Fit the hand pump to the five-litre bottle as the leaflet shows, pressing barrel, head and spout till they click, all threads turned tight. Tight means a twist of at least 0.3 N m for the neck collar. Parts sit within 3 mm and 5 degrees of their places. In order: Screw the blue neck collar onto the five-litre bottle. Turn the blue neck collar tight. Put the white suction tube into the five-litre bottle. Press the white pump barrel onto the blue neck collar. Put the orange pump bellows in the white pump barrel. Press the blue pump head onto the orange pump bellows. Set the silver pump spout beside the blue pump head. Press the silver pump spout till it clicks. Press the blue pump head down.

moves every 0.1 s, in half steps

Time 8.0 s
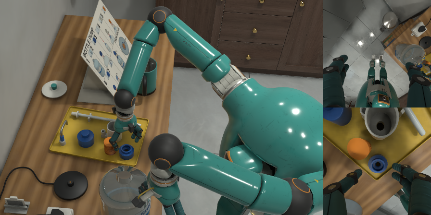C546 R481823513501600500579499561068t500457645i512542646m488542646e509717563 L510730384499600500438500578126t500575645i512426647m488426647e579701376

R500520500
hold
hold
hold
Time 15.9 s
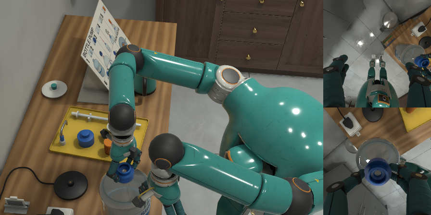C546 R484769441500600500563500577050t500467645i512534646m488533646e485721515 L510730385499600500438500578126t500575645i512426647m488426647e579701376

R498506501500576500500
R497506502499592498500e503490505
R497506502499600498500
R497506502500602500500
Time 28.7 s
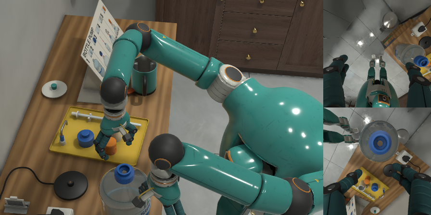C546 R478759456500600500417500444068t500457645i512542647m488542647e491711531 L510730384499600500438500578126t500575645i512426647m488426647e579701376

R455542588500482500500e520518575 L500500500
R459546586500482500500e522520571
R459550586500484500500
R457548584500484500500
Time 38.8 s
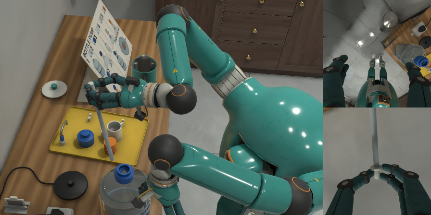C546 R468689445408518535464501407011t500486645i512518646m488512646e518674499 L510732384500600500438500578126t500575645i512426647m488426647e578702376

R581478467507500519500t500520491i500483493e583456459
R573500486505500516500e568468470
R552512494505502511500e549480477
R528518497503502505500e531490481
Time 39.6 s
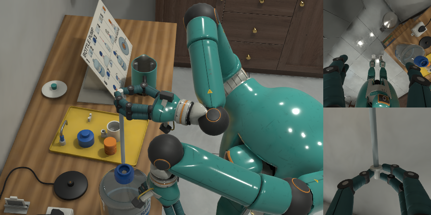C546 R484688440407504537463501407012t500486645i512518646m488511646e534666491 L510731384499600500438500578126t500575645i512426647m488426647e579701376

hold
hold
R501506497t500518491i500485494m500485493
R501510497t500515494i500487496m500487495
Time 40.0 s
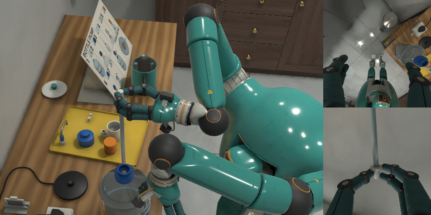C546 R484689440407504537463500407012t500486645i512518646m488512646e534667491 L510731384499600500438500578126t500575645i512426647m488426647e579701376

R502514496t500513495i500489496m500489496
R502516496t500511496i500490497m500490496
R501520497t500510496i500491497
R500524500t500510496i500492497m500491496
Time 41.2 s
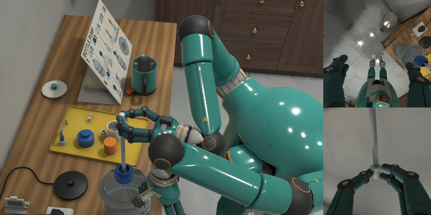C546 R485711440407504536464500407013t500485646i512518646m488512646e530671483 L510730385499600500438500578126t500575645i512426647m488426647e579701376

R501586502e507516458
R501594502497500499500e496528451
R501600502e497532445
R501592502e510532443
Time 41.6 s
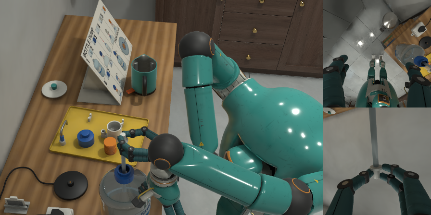C546 R485732440407503536464499407013t500485646i512518646m488512646e531676473 L510730384499600500438500578126t500575645i512426647m488426647e579701376

R501594502e500542442
R500588500
R500574500
R500566500e500540458
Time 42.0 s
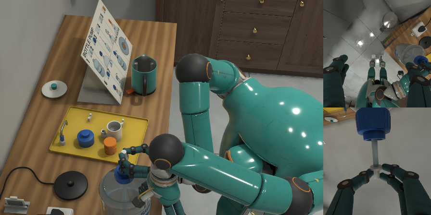C546 R485751440407504536464499407013t500485646i512518646m488512646e530686461 L510731384499600500438500578126t500575645i512426647m488426647e579701377

R500546500500502500500e518524464
R502530499e515516475
R502518499
R500512500
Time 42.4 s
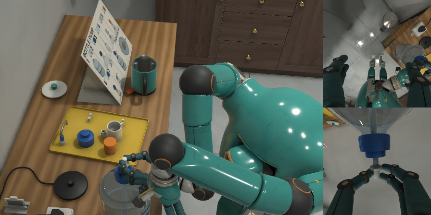C546 R485757440407503537463499407013t500485646i512518646m488511646e532690455 L510730384499600500438500578126t500575645i512426647m488426647e579701376

R498504501
hold
hold
Ri500504500m500494498
Ri500503499
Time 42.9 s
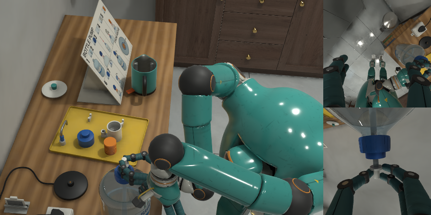C546 R485757440407504537463499407013t500485646i512518646m488512646e532690455 L510730384499600500438500578126t500575645i512426647m488426647e579701376

Ri500503499
Rt500507497i500503499m500492497
Ri500504500
Ri500506501
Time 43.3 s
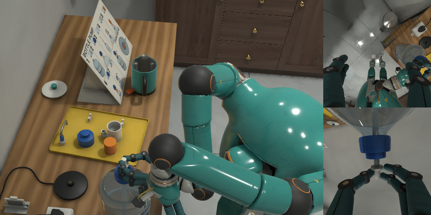C546 R485757440407504537463500407015t500486645i512524645m488513646e532690455 L510730385499600500438500578126t500575645i512426647m488426647e579701376

Ri500506501
hold
hold
hold
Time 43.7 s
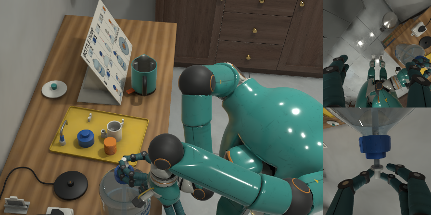C546 R485757440407504537463500407018t500486645i512529646m488513646e532690455 L510731385499600500438500578126t500575645i512426647m488426647e579701376

R500506500
R500512500
R498516501
R498520501
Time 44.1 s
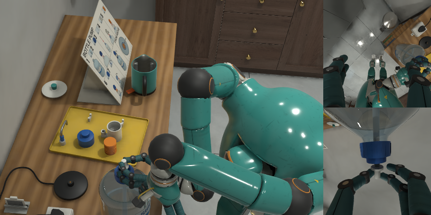C546 R485760441407504537463500407018t500486645i512529646m488513646e531692454 L510730385499600500438500578126t500575645i512426647m488426647e579701376

R500520500
R500516500
R500510500
R500506500
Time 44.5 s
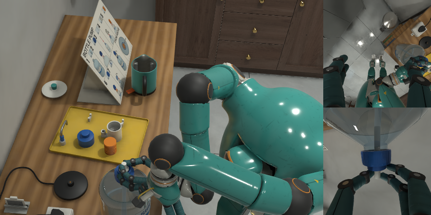C546 R485763441407504537463500407017t500486645i512529646m488513646e530694453 L510731385499600500438500578126t500575645i512426647m488426647e579701376

hold
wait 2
R500502500t500503499i500503500m500496499
Rt500501500i500499500m500499500
Rt500498500i500501500m500501500
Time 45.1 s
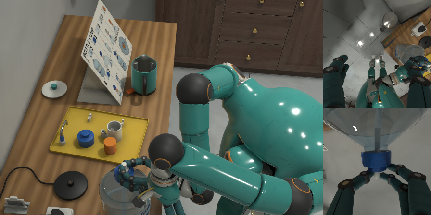C546 R485763441407504537463499407019t500486645i512530646m488513647e530695453 L510730384499600500438500578126t500575645i512426647m488426647e579701376

R502496499t500497500i500502500m500503500
R514478496t500496499i500504500m500504499
R523458500499498498500t500488500i500509501m500512500
R504446526497490490500t500481500i500516500m500520500
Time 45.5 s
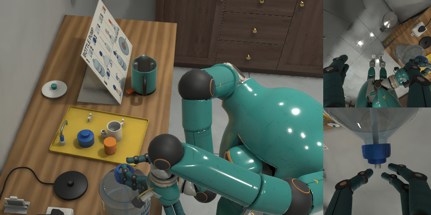C546 R488759440407504536464499407028t500480645i512534646m488518646e532691455 L510731384499600500438500578126t500575645i512426647m488426647e579701376

R478442556493484481500t500477500i500520500m500524500
R462448568492480475500t500483500i500513500e471412634
R456456571492478472500i500505500e472430655
R454462570493476474500i500498500e470446675
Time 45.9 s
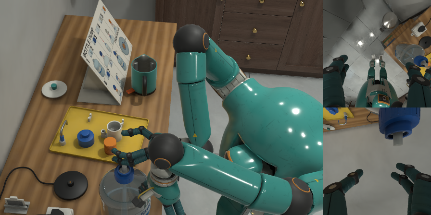C546 R481747454405523522477499403070t500458645i512551647m488541647e527673483 L510730385499600500438500579126t500575645i512426647m488426647e579701376

R454470570495476473500i500495500
R460480569497480476500i500493500
R468490564498484478500i500493500
R472498559499484479500e463558663
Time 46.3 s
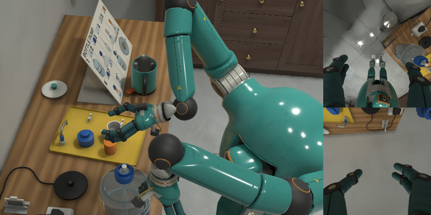C546 R472744468409542506493500400069t500457645i512544647m488542646e521672522 L510731385499600500438500578126t500575645i512426647m488426647e579701376

R475508559499484479500e452598667
R475516562499484479500i500499500e460626658
R479522562499484479500e474646642
R485528560502482480500
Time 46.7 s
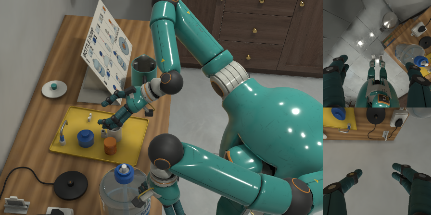C546 R468746479416554496505499400068t500457645i512542647m488542646e512698557 L510730385499600500438500578126t500575645i512426647m488426647e579701376

R491542562503482477500
R495552561504480476500e520668579
R496560563505478474500e544636565 Le500498504
R499562564507478473500e561590554
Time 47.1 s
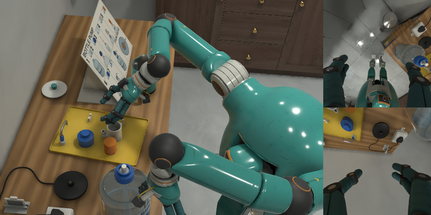C546 R466758494431570483522499402068t500457645i512542647m488542646e517733576 L510730385499600500438500579126t500575645i512426647m488426647e579700377

R502568564509478473500e564556543
R499562559509478473500e559526536
R499566559511478472500e553502529
R500564558511476475500e546490521
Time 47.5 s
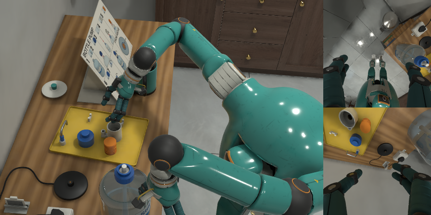C546 R467773507451585479538499408068t500457645i512542647m488542646e530741584 L510731384500600500438500578126t500575645i512426647m488426647e579701376

R500564558513476476500e533484515
R500566558515478475500e516478507
R499566557516478476500e507474503
R500568554516476476500e496474498
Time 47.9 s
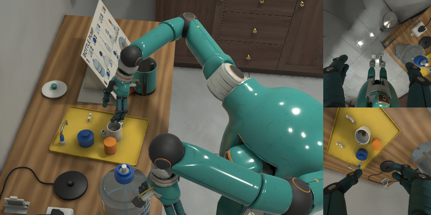C546 R467786519469593481552500415068t500457645i512542647m488542646e535736586 L510730385499600500438500578126t500575645i512426647m488426647e579701376

R502572553519476477500e485466490
R500572549520478479500e476464487
R498572543518478480500
R498570532517480482500
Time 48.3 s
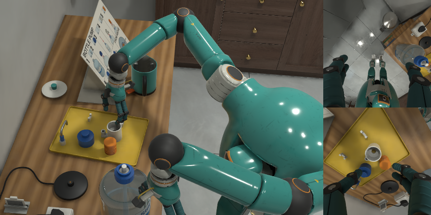C546 R468804532491599491568500427068t500457645i512542647m488542646e529730583 L510730384499600500438500578126t500575645i512426647m488426647e579701376

R500566523517482485500e450464467
R499556510512488488500e455468469
R501546502506494494500e466482474
R502526499
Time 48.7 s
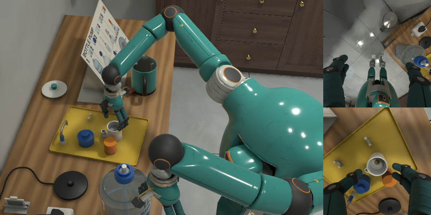C546 R468817535500600500575499434068t500457645i512542647m488542646e520724576 L510731384499600500438500578126t500575645i512426647m488426647e579701376

hold
hold
hold
R497522499
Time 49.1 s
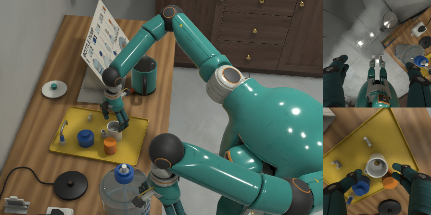C546 R468818535500600500575500434068t500457645i512542647m488542646e519723576 L510730385499600500438500578126t500575645i512426647m488426647e579701376

R496544500
R498546501
R500538500501500502500
R500522500
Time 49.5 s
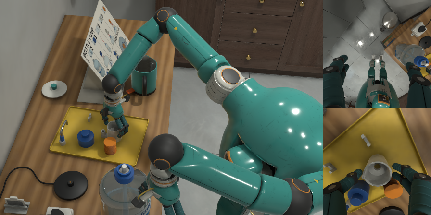C546 R468827535500600500575500434068t500457645i512542647m488542646e514723572 L510731384499600500438500578126t500575645i512426647m488426647e579701376

hold
R500500500
hold
Rt500504500i500496500m500496500
R501498502t500505500i500495500m500495500
R501498502499500498500t500505500i500495500m500495500
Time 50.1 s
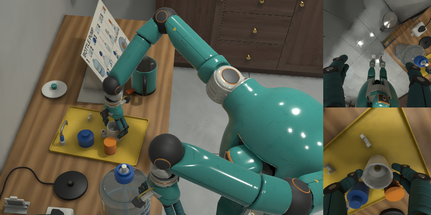C546 R468828535500600500575501434063t500460645i512540647m488539646e514723572 L510731384499600500438500578126t500575645i512426647m488426647e579701376

Rt500505500i500495500m500495500
Rt500505500i500495500m500495500
Rt500505500i500495500m500495500
Rt500501500i500499500m500495500
Rt500507498i500495499m500495499
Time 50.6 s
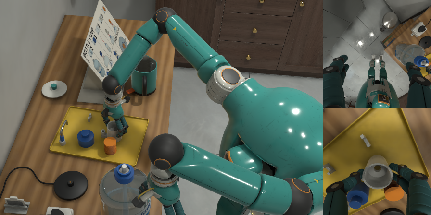C546 R468828535500600500575500434053t500464646i512535647m488534647e514723572 L510731384499600500438500578126t500575645i512426647m488426647e579701376

R500496500t500523494i500483497m500484497
R500472500t500536486i500473492m500474492
R501442497500504500500t500538485i500470491m500470491
R502418487500518500500t500538484i500468490m500469490
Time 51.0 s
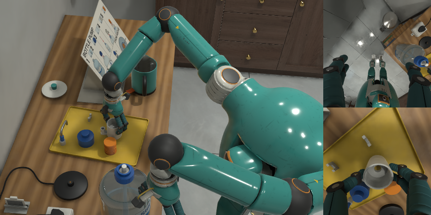C546 R468821535500600500574500433049t500467645i512534646m488534646e517723575 L510731384499600500438500578126t500575645i512426647m488426647e579701376

R500404472500530500500
R498406454501534497500
R497412437501534497500
R497418425500536500500
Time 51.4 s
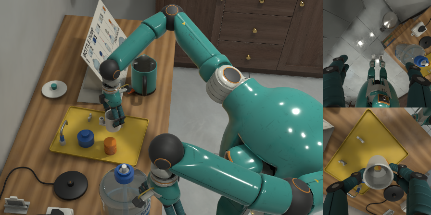C546 R467801525500600500555500417049t500468645i512534646m488533646e519722576 L510731385499600500438500578126t500575645i512426647m488426647e579701376

R498424419500536500500
R497428418499536498500
R496430416499536498500
R497432413499536498500
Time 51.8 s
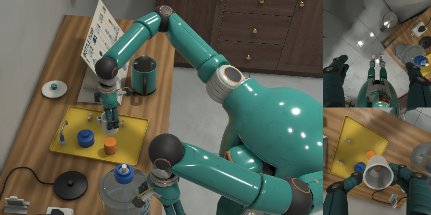C546 R467784507500600500530500405049t500468645i512534646m488533646e510719568 L510730385499600500438500578126t500575645i512426647m488426647e579701376

R497432413499536498500
R497432413500536500500
R497432413500536500500
R498432415499536498500
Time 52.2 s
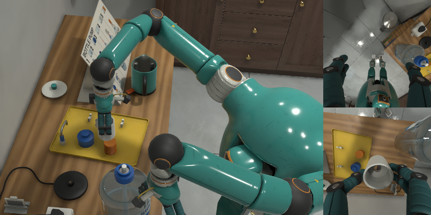C546 R466769488500600500503500400049t500468645i512534646m488533646e501713554 L510730385499600500438500578126t500575645i512426647m488426647e579701376

R498432415499536498500e472462426
R497432413500536500500e477458420
R498432412500536500500e484456416
R505436413500536500500
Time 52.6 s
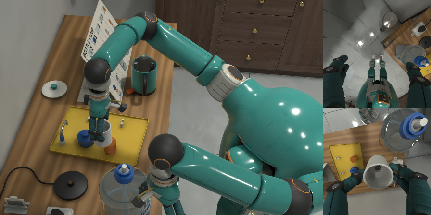C546 R465754469501600500475500403049t500468645i512534646m488534646e496705536 L510731384500600500438500578126t500575645i512426647m488426647e579702376

R513434413500534500500
R525444414500534500500
R539452418500536500500
R557470433500534500500e513470452
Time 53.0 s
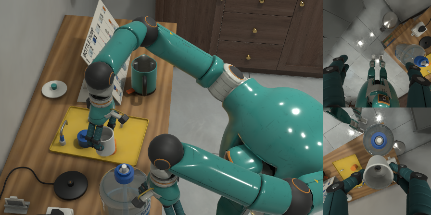C546 R471741450500600500450501413049t500468645i512534646m488534646e496697519 L510731384499600500438500578126t500575645i512426647m488426647e579701376

R569490451500528500500e516472472
R559506469500520500500
R540514481499514498500
R520514490
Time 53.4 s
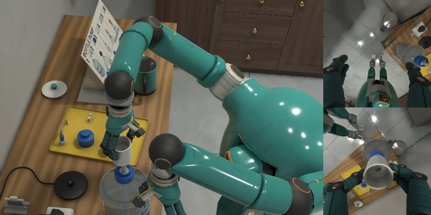C546 R483742442500600501436501423049t500468645i512534646m488534646e498693514 L510730385499600500438500578126t500575645i512426647m488426647e579701376

R505508497
R498504501
hold
hold
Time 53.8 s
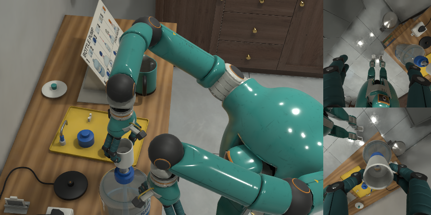C546 R484743441501600500436501423049t500468645i512534646m488534646e497694514 L510730385499600500438500578126t500575645i512426647m488426647e579701376

hold
R501516502499502503500
R500532504
R500540504498500501500
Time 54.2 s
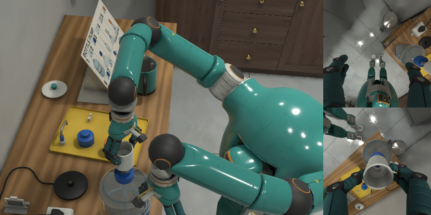C546 R484746442500600500435500424049t500468645i512534646m488534646e497695515 L510730384499600500438500578126t500575645i512426647m488426647e579701376

R499538503499500503500
R501536502499500503500
R500532500
R500526500498500501500
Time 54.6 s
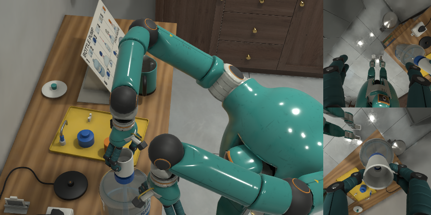C546 R484755442498600499435498424049t500468644i512534646m488534646e495698517 L510730384499600500438500578126t500575645i512426647m488426647e579701376

R500522500
R498524501e500500500
R498526501t500536486m500468490e497504499
R498530501e496506498
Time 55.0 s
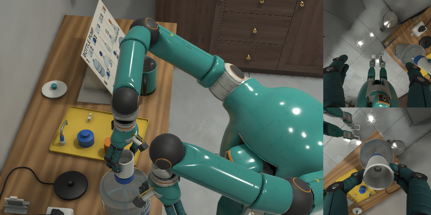C546 R484757442497600498435497424049t500468644i512534646m488534646e495697518 L510731385499600500438500578126t500575645i512426647m488426647e579701376

R497532502t500537485i500469491m500469491e494508494
R497526502
R497524502
R497514502
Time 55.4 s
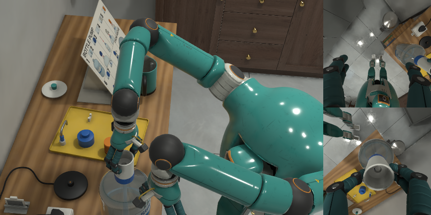C546 R484757442497600498435496424049t500468644i512534646m488534646e495698517 L510731385499600500438500578126t500575645i512426647m488426647e579702376

R498504504
R498498504
R498494504
R498492504
